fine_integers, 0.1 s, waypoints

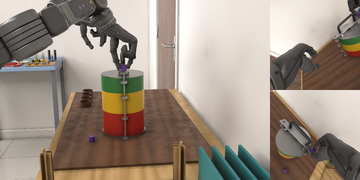R 559 -62 268, -3 1 -100, 97 26 -3, 6, tips 15 32 125, 16 63 126, 6 44 69, -10 41 61, -22 40 55. L 469 263 301, 25 -4 -97, -95 16 -26, 26, tips 15 -26 124, 23 -68 125, 6 -67 125, -10 -40 67, -21 -39 59. Base. Camera 494 -1175 456, 9 97 -24, 100 -9 -2
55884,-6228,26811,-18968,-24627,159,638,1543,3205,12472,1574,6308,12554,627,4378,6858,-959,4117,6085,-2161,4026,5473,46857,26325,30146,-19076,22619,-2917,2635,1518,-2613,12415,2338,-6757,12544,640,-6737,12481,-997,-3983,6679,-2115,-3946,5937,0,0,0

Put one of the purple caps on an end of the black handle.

55900,-6202,26565,-18988,-24659,137,0,1605,3727,12357,1565,5833,12398,617,4373,6917,-964,4081,6110,-2056,3928,5543,46934,26303,30144,-19075,22617,-2915,2542,1506,-2592,12402,2395,-6748,12567,622,-6676,12473,-1007,-4027,6751,-2165,-3965,5788,12,-8,2
